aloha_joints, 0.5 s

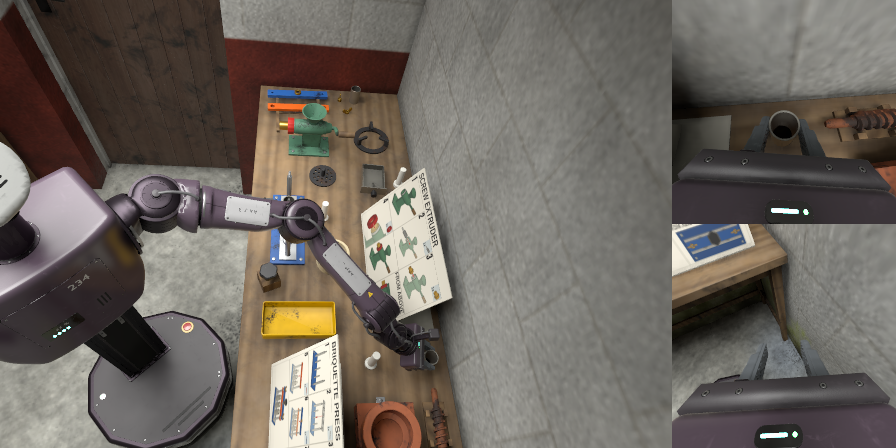R joints 5 98 -71 135 20 -21 -116, 350 -268 76, 66 27 -71, 37 -93 0, 47. L joints 71 50 -99 51 -27 -22 -58, 690 552 57, 58 41 -71, 58 -82 0, 40. Torso joints 760. Base. Camera 604 65 1162, -30 47 -83, 73 67 12
[1.237, 0.876, -1.727, 0.882, -0.466, -0.381, -1.011, 0.36, 0.092, 1.718, -1.234, 2.363, 0.352, -0.363, -2.018, 0.43, 0.760, 0.000, 0.000, 0.000]

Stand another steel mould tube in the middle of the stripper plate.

[1.350, 1.042, -1.675, 1.198, -0.632, -0.520, -0.964, 0.28, 0.091, 1.719, -1.236, 2.364, 0.356, -0.362, -2.020, 0.43, 0.760, 0.000, 0.000, 0.000]
